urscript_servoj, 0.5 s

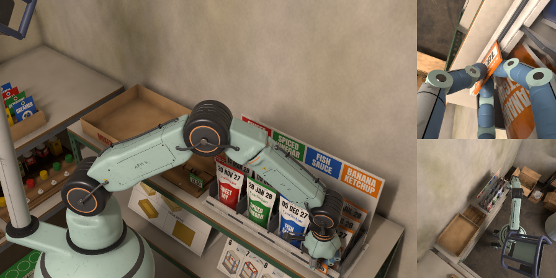R joints 81 48 80 19 47 -73, 103 -605 55, 12 -6 -99, 93 -34 13, 7, tips 0 -7 146, 12 7 146, -12 7 147. Torso joints 284. Base. Camera -719 -572 1146, 72 26 -64, 33 -94 -1
servoj([1.4165, 0.8396, 1.4049, 0.3275, 0.8272, -1.2776])
rq_move(242)
set_thumb([0.000, -0.007, 0.146])
set_index([0.012, 0.007, 0.146])
set_middle([-0.012, 0.007, 0.147])
set_torso([0.284])
set_base([0.000, 0.000, 0.0000])

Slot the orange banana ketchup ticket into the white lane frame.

servoj([1.4143, 0.8518, 1.4060, 0.3315, 0.8129, -1.2819])
rq_move(240)
set_thumb([0.000, -0.008, 0.146])
set_index([0.013, 0.007, 0.146])
set_middle([-0.013, 0.007, 0.147])
set_base([0.000, 0.000, 0.0002])
